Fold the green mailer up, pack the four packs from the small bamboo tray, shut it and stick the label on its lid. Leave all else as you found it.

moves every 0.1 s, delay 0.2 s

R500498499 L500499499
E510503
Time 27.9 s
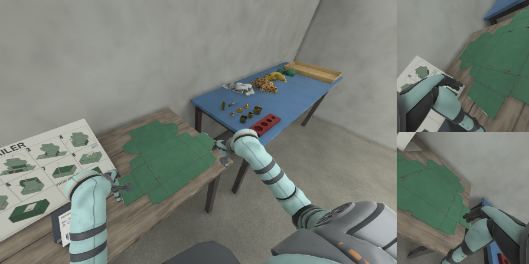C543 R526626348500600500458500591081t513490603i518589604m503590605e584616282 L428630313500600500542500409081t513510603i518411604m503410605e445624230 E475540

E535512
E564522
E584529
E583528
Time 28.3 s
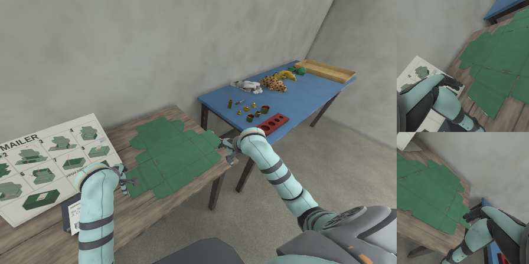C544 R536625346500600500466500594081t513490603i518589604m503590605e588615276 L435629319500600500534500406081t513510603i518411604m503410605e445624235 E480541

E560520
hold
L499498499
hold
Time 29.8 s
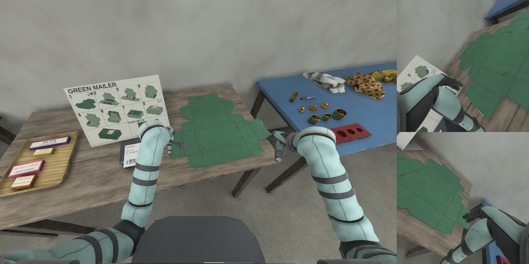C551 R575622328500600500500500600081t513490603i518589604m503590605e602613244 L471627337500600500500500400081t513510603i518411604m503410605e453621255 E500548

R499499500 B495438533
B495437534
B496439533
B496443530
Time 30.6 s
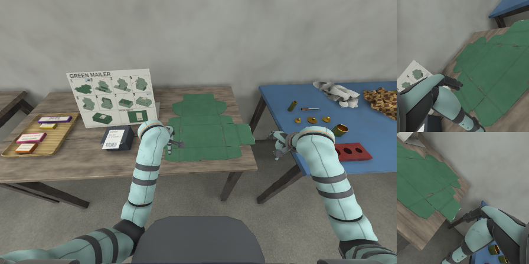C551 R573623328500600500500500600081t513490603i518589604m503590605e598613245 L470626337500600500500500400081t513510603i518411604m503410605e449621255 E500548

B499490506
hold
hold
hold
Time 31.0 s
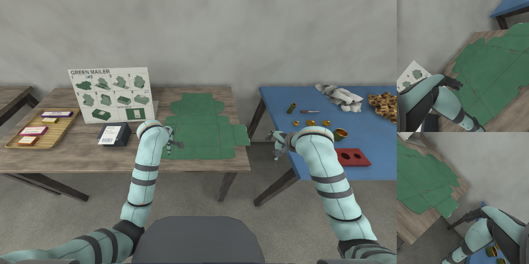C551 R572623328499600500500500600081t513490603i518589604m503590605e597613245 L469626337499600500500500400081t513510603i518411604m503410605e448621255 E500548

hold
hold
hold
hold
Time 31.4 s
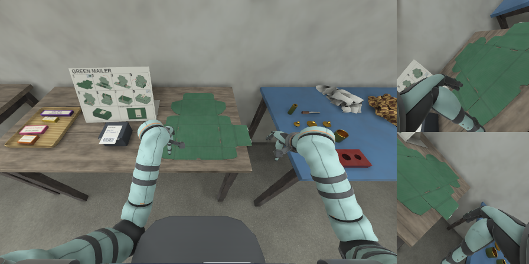C551 R574623328500600500500500600081t513490603i518589604m503590605e600613244 L471627337500600500500500400081t513510603i518411604m503410605e451621255 E500548

hold
hold
R499502499e505500500 L499502499e491504504
R500510499e512502501 L500510499e477511509
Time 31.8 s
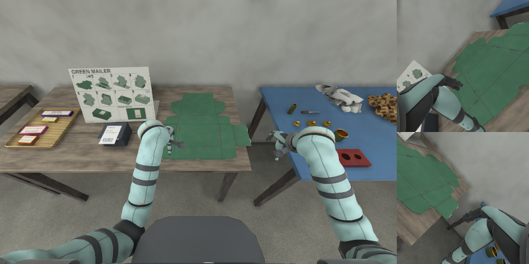C551 R574623328500600500500500600081t513490603i518589604m503590605e599613244 L470627337500600500500500400081t513510603i518411604m503410605e450621255 E500548

R500517499e516507502 L500518499e470518512
R499523500e517510502 L499523500e468520514
R499525500499500500500e515511501 L499525500e469519514
R499521499e513511502 L499521499499500499500e474517513
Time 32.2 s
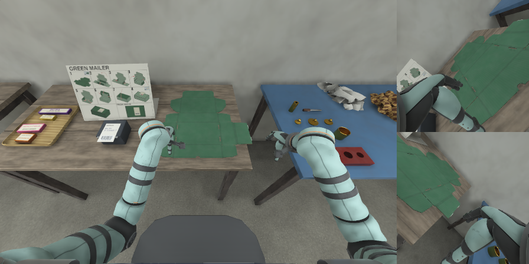C552 R574624326500600500500500600081t513490603i518589604m503590605e603610243 L470627336499600500500500400081t513510603i518411604m503410605e442621256 E500548

R499517499e512510503 L499517498e479516513
R500515498e513509503 L499516499e480515513
R500515498501500500500e515507504 L500515499e487517511
R499511499e517504506 L499511499501500500500e498521508
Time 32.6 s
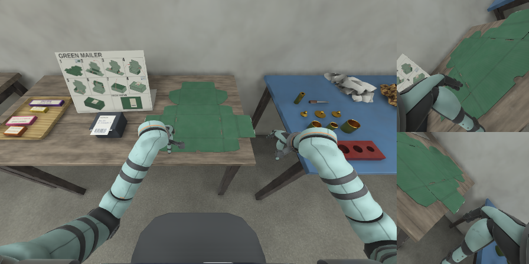C554 R574624322500600499500501600081t513490603i518589604m503590605e610605239 L470628331500600499500499400081t513510603i518411604m503410605e430619257 E500548

Re516497507 L499503499e503515505
R500497499 Le503505502
hold
L499499498
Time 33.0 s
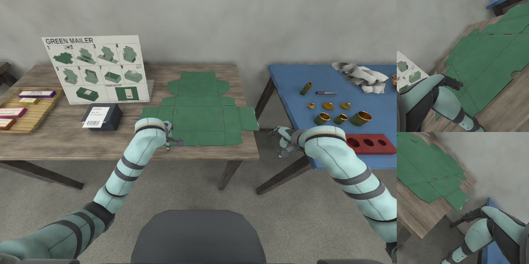C556 R574620317500600499500501600081t513490603i518589604m503590605e617597237 L470624327500600500500500400081t513510603i518411604m503410605e427618256 E500548

hold
hold
Lt500502499i500497498m500499499
Lt500509496i500490495m500493497
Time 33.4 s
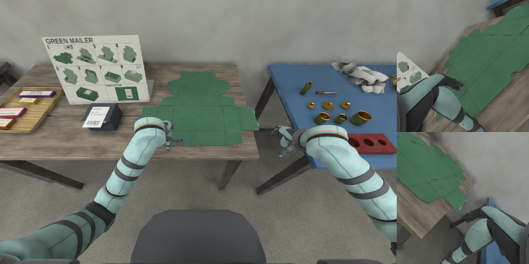C556 R574620317500600499500501600081t513490603i518589604m503590605e617596237 L470623327500600500500500400081t513510603i518411604m503410605e428618256 E500548

Lt500515492i500486492m500489494
R499499499 Lt499517488i500482487m500483489
Lt500513489m500488491
Li500492493m500491493
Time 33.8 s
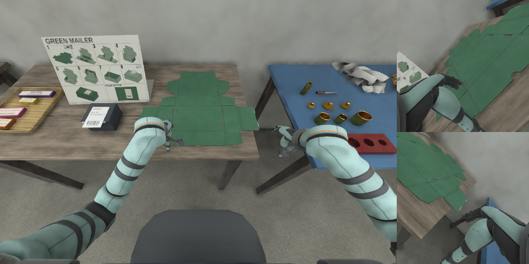C556 R574620317500600499500501600081t513490603i518589604m503590605e617596237 L470623327500600500500500400081t513518600i518403600m503405603e428618256 E500548

Lm500494495
hold
Lt500501499
Rt500498499i500503498m500501499
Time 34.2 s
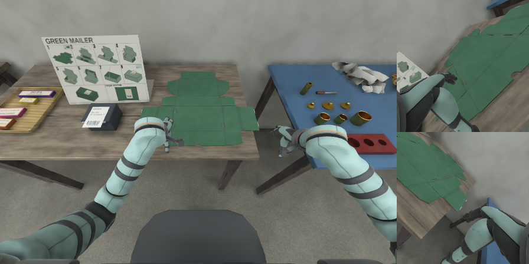C556 R574620317500600499500501600081t513490603i518589604m503590605e617596237 L470624327500600500500500400081t513530590i518391590m503392593e428618256 E500548

Rt500491496i500510495m500507497
Rt499485492i500517490m500514492
Rt498483488i500518487m500515490
Rt500487489m500514489
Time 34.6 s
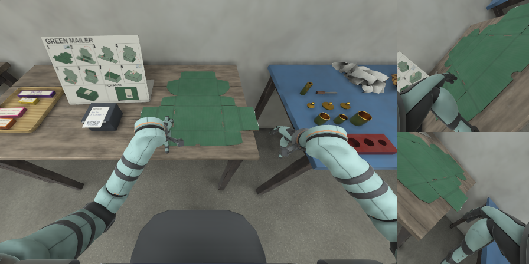C556 R574620317500600499500501600081t513487602i518592603m503591604e617596237 L470624327500600500500500400081t513531589i518390590m503389591e428618256 E500548

Rt501492492m500510492
hold
Ri500501499
R499498501t500501502i500498502m500497502 L499499501t500498502i500502502m500503502
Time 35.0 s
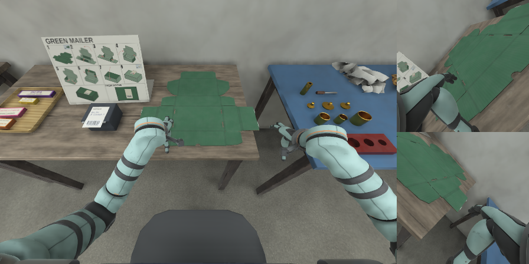C556 R574620317500600499500501600081t512470590i518609591m503608593e617596237 L470624327500600500500500400081t513531589i518390590m503389591e428618256 E500548

R494499517499500500500t500507506i500493506m500491507 L491498514499500500500t500493507i500508507m500508507
R488500535498500500500t500511509i500489509m500488509 L482497530497500500500t500489509i500512509m500512509
R485500545497500500500t500511508i500488509m500488509 L478498538496501500500t500490508i500514509m500512509
R484500546496500500500i500487509m500488508 L477498539496501500500t500493505i500515509m500513508
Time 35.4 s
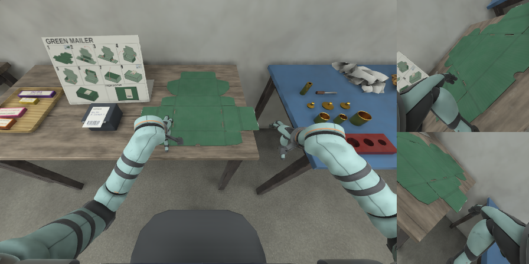C556 R573620321500600499500501600081t513470591i518608592m503608593e616597241 L469623330500600499501499400081t513529591i518392592m503392593e427617259 E500548

R484499544497500500500t500504503i500486508m500487506 L477497537497500499500t500496503i500512507m500513506
R485499543497500500500t500504502i500485505m500487503 L478496536498500499500t500496502i500512505m500513504
R485499543497500500500t500505502i500488502m500488501 L477496536497500500500t500495502i500511502m500512501
R485499544497500500500t500507503i500495500m500494500 L478497537497500500500t500492504m500506501
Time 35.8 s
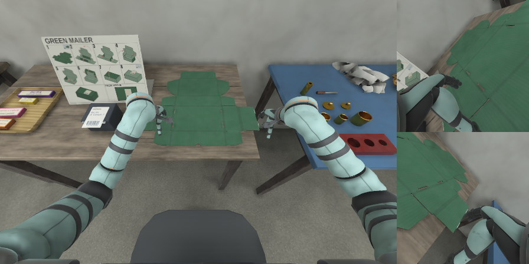C556 R567621340500600493500507600081t513481599i518593603m503593604e607596261 L459623346500600492500492400081t513519599i518409603m503407604e424610269 E500548

R485500545498500500500t500507503i500500499m500496500 L478498538497500500500t500492504m500504500
R485500545498500500500t500510503i500500499 L478498538497500500500t500489503m500502500
R485500544497500500500t500506501i500499500m500499500 L477497538498500500500i500506501m500504500
R486499542498500500500t500508502i500492501m500496501 L479496535498500500500t500498501i500499500m500501500
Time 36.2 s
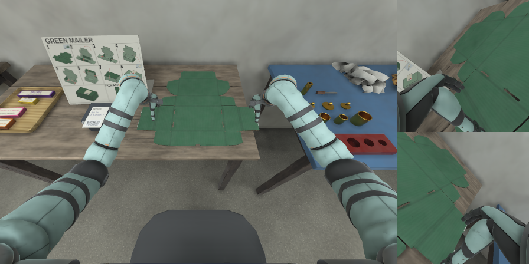C556 R560622360500599487500513599081t513488602i518582605m503582605e595592279 L450623363500599486499486401080t512512603i518420605m503418605e422600281 E500548

R491498526499500500500t500502500i500499500m500499500 L486497521t500497500i500499500
R497498508t500503500i500501500 L495498506t500497500
Rm500502500 Lt500489502i500507501m500504500
Rt500501500m500501500 Lt500501500i500499500m500499500
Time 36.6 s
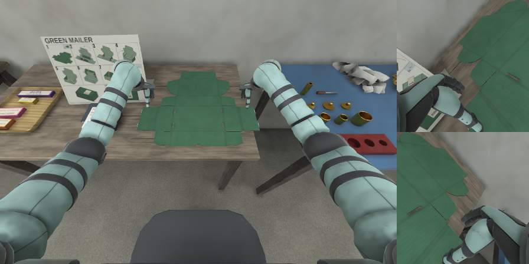C556 R555622377500598482500518598069t513496605i518577606m503579605e582583292 L441622377501598482499482402072t513505605i518421606m504420605e423588291 E500548

Lt500501500m500499500
L500499499t500503499i500496499
Lt500501499
hold
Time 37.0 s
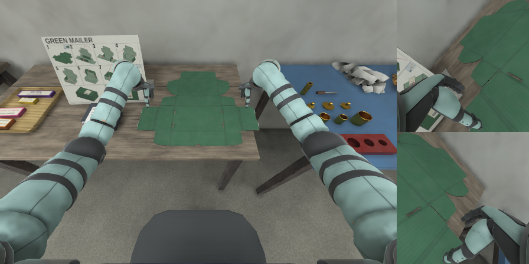C556 R555622377500598483500517598070t513498604i518580605m503580605e582583293 L441622378500599483499483401068t513501606i518421606m504420605e423588292 E500548

R500497498 L501497498
hold
L500498498
hold
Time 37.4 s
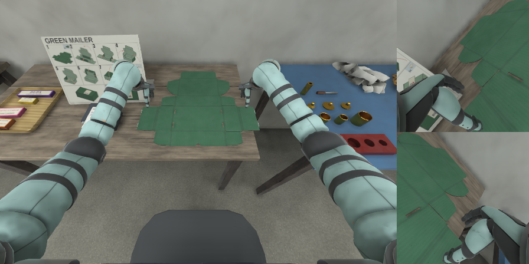C556 R555622377500598483500517598070t513498604i518580605m503580605e582583293 L441622377500599483499483401070t513502605i518420605m504420605e423588291 E500548

R500503499 L500503499
R500513499 L501513498
R501519499 L501519498
R501519499 L501519498
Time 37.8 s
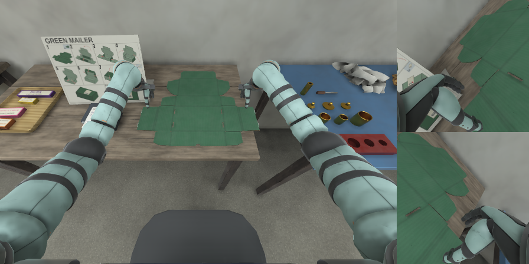C556 R555624377500598483500517598070t513498604i518580605m503580605e582584293 L441624377500599483499483401070t513502605i518420605m504420605e423588291 E500548

R501517498 L501516498
R501514498501499500500 L500514498
R500509499 L500509498
hold
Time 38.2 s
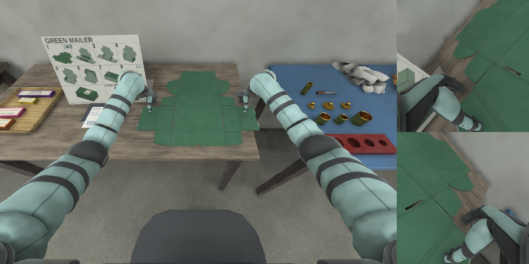C556 R555632377500598483500517598070t513498604i518580605m503580605e580586292 L442632377500598483499483402070t513502605i518419605m504420605e424591290 E500548

L500500498
L500500499499500500500
hold
hold
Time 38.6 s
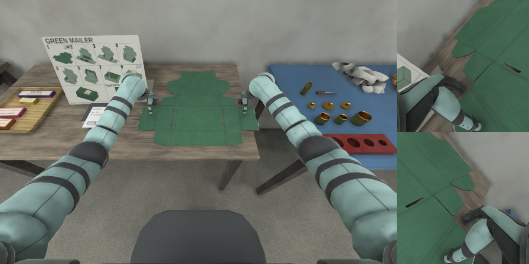C556 R555634378500599483499517599070t513498604i518580605m503580605e580587292 L442634377500599483499483401070t513502605i518419605m503419605e424591290 E500548

R500503499 L500503499
R500505499m500501501 L500506498
R500506498 L500506498m500499501
L500506499
hold
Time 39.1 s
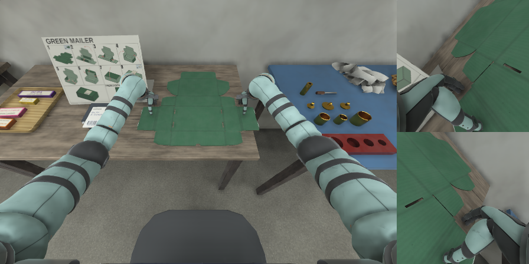C556 R555634378500599484499516599070t513498604i518580605m503580605e580587292 L442634378500599483500483401070t513502605i518420605m503420605e424591291 E500548

hold
R501502493 L500503492
R501500487 L501501486m500499502
R501500483 L500500483
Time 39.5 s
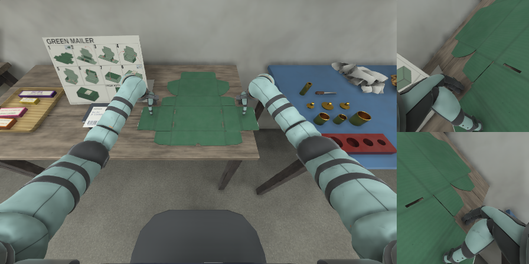C556 R555635378500599485499515599071t513498604i518581605m503581605e580587293 L442634378500599484500484401070t513502605i518419605m503419605e424591291 E500548

R500500481 L500501480m501506502
R500500476m500495501 L500501474m501508501e490512485
R500501470m500494501 L499502469498499500500m501508501
R500501465m500494501 L499502464m500507501
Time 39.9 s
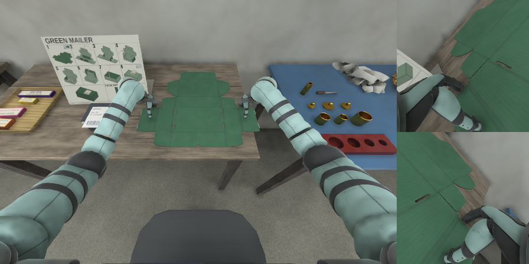C556 R555634371500599485499515599072t513498604i518581605m504584605e584591287 L442634370500599484500484401073t513502605i518419605m503415606e421596285 E500548

R500501462 L499501461
R500501460i500499500 L499501460
R500501461m500496500 L500502460m500504500
R499501461m500497500 L500502460
